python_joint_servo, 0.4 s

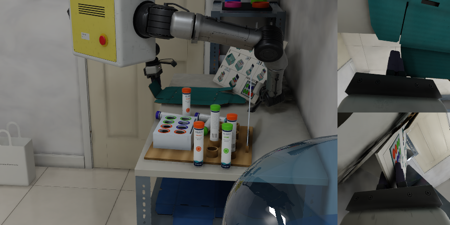R joints 78 47 -132 77 -117 -49 47, 590 -269 926, 58 81 -11, -68 55 49, 13. L joints 48 50 -77 117 56 -74 6, 412 193 885, 9 -15 -99, -87 -50 0, 0. Torso joints 419. Base. Camera -1097 -1389 1528, 67 66 -34, 70 -71 0
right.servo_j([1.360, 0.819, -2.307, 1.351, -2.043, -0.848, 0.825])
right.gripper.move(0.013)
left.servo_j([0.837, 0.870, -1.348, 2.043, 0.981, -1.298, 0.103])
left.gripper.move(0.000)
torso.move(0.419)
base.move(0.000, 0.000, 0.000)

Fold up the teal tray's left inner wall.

right.servo_j([1.324, 0.853, -2.214, 1.385, -2.043, -0.741, 0.787])
right.gripper.move(0.000)
left.servo_j([0.881, 0.850, -1.339, 1.932, 1.057, -1.278, -0.056])
